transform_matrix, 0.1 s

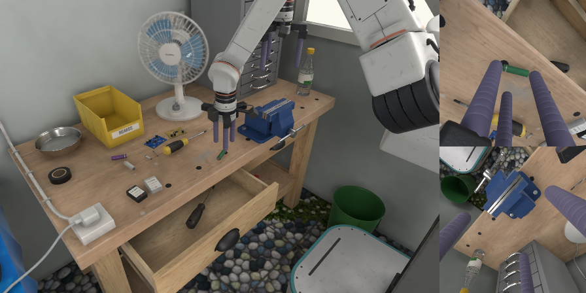R 511 49 441, 0 0 -100, 0 100 0, 116. L 532 254 217, 0 0 -100, -77 63 0, 46. Camera -23 814 763, 58 -57 -58, -69 -72 1
right matrix: -1.000 0.001 -0.002 0.511 0.001 1.000 -0.001 0.049 0.002 -0.001 -1.000 0.441; gripper: 0.116
left matrix: -0.634 -0.773 -0.001 0.532 -0.773 0.634 0.000 0.254 0.001 0.001 -1.000 0.217; gripper: 0.046

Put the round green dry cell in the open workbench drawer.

right matrix: -1.000 0.001 -0.001 0.511 0.001 1.000 -0.001 0.049 0.001 -0.001 -1.000 0.440
left matrix: -0.634 -0.773 -0.001 0.532 -0.773 0.634 0.000 0.256 0.001 0.001 -1.000 0.209
